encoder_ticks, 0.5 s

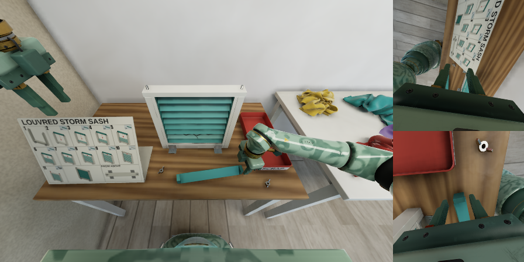R joints 66 48 -84 112 -148 98 117, 416 -209 778, 0 0 -100, -99 -15 0, 50. L joints 139 66 -108 112 -114 128 -90, 415 336 1122, 0 0 -100, 100 1 0, 40. Torso joints 290. Base. Head 0 50. Camera 162 0 1321, 64 0 -77, 0 -100 0
2796,2591,1097,3318,368,3159,3374,50,3634,2803,825,3323,753,3501,1029,40,290,0,0,2048,2047,2617

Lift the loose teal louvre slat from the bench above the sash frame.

2752,2571,1093,3267,350,3110,3382,50,3634,2803,825,3323,753,3501,1029,40,290,0,0,2048,2049,2617
